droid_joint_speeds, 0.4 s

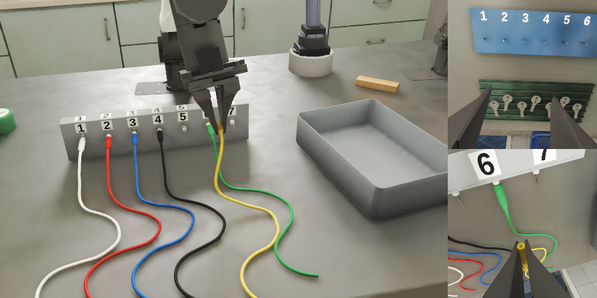R joints 7 6 109 47 82 2, 386 -235 926, 30 18 -94, -13 98 14, 8. L joints 1 22 80 76 91 -1, 397 295 961, 3 1 -100, 4 100 1, 75. Camera 927 -259 1225, -85 5 -53, 7 100 -3

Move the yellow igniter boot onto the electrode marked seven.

[0.26, 0.10, 0.18, -0.09, 0.03, 0.25, 1.00, 0.00, 0.00, 0.00, 0.00, 0.00, 0.00, 0.00]
